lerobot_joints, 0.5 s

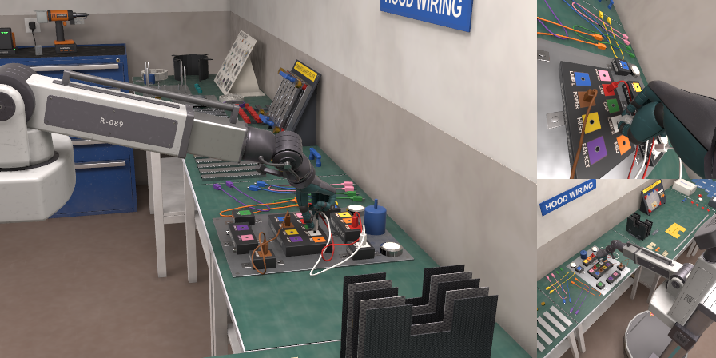R joints 0 76 95 29 -50 -60, 686 76 57, 5 -7 -100, 71 71 -1, 0, tips 14 37 122, 16 61 122, 7 33 73, -8 29 67, -17 31 59. Torso joints 698. Base. Camera 357 -1375 678, 14 93 -33, 99 -15 0
{"j1.pos": 0.0, "j2.pos": 76.0, "j3.pos": 94.8, "j4.pos": 28.9, "j5.pos": -49.6, "j6.pos": -60.4, "grip.pos": 0, "thumb_x.pos": 13.7, "thumb_y.pos": 37.3, "thumb_z.pos": 121.6, "index_x.pos": 16.3, "index_y.pos": 61.0, "index_z.pos": 122.1, "middle_x.pos": 6.6, "middle_y.pos": 32.6, "middle_z.pos": 73.4, "ring_x.pos": -7.9, "ring_y.pos": 29.1, "ring_z.pos": 67.1, "little_x.pos": -16.9, "little_y.pos": 30.6, "little_z.pos": 59.5, "t1.pos": 698.2, "forward.pos": 0.0, "left.pos": 0.0, "turn_left.pos": 0.0}

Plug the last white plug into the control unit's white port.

{"j1.pos": 0.0, "j2.pos": 75.5, "j3.pos": 96.0, "j4.pos": 29.2, "j5.pos": -49.2, "j6.pos": -60.7, "grip.pos": 0, "thumb_x.pos": 17.9, "thumb_y.pos": 61.9, "thumb_z.pos": 110.4, "index_x.pos": 20.2, "index_y.pos": 36.0, "index_z.pos": 113.0, "middle_x.pos": 6.7, "middle_y.pos": 32.8, "middle_z.pos": 72.9, "ring_x.pos": -8.1, "ring_y.pos": 29.2, "ring_z.pos": 65.3, "little_x.pos": -16.5, "little_y.pos": 30.8, "little_z.pos": 59.3, "t1.pos": 698.1, "forward.pos": 0.1, "left.pos": 0.0, "turn_left.pos": 0.0}
